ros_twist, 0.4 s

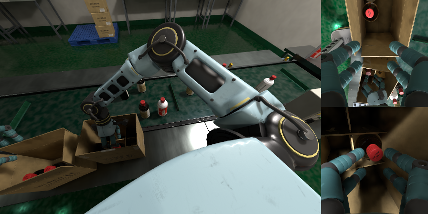R 356 82 966, -30 12 -95, -89 33 32, 29, tips 19 -23 131, 19 22 131, -19 22 131, -19 -22 131. L 407 331 1142, 0 0 -100, 99 -14 0, 44, tips 19 30 131, 19 -30 131, -19 -30 131, -19 30 131. Base. Head -30 56. Camera 115 -33 1483, 48 -28 -83, -50 -87 0

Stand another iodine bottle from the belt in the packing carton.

right_twist: {linear: {x: 0.005, y: -0.001, z: 0.053}, angular: {x: 0.00, y: 0.00, z: 0.00}}
right_gripper: {position: 0.044}
right_thumb: {thumb_x: 0.001, thumb_y: -0.016, thumb_z: 0.000}
right_index: {index_x: 0.000, index_y: 0.021, index_z: 0.000}
right_middle: {middle_x: 0.000, middle_y: 0.017, middle_z: 0.000}
right_ring: {ring_x: 0.000, ring_y: -0.020, ring_z: 0.000}
left_twist: {linear: {x: 0.000, y: 0.000, z: 0.000}, angular: {x: 0.00, y: 0.00, z: 0.00}}
left_gripper: {position: 0.043}
left_thumb: {thumb_x: 0.000, thumb_y: 0.000, thumb_z: 0.000}
left_index: {index_x: 0.000, index_y: 0.000, index_z: 0.000}
left_middle: {middle_x: 0.000, middle_y: 0.000, middle_z: 0.000}
left_ring: {ring_x: 0.000, ring_y: 0.000, ring_z: 0.000}
cmd_vel: {linear: {x: 0.000, y: 0.000}, angular: {z: 0.000}}
head: {pan: 0.00, tilt: 0.00}
